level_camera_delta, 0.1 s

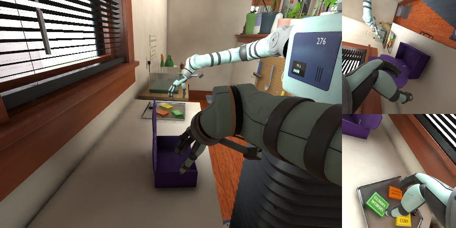R 45 310 963, 0 100 0, -93 0 -37, 59, tips 12 4 105, 18 75 106, 3 75 105. L 31 267 350, -43 90 -2, 4 -1 -100, 54, tips 12 -6 104, 18 -73 105, 3 -72 105. Base. Camera 424, 1 40 92, 100 -2 0

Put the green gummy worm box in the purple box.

R500509500500500500500t500501500i500500500m500500500 L500500500500500500501t500501500i500500500m500500500 B500500500
